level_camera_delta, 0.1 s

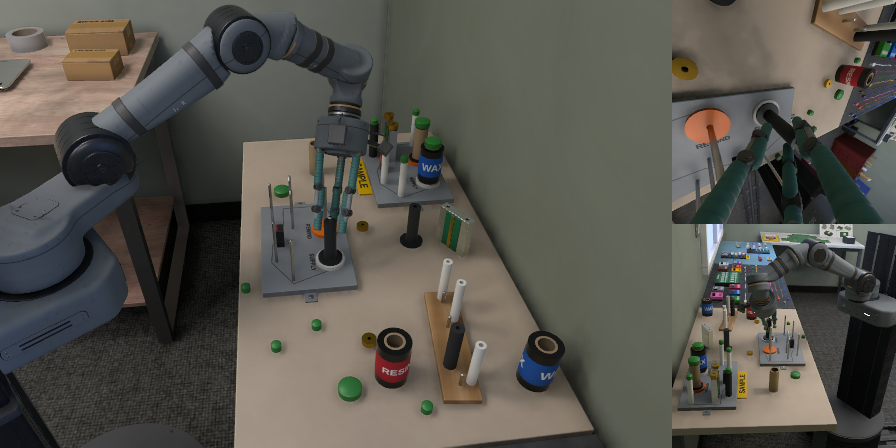R -7 621 779, -12 79 -60, 79 -29 -54, 38. Base. Camera 718, 0 62 78, 100 0 0

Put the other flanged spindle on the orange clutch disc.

R501477500501497501500 B500500500
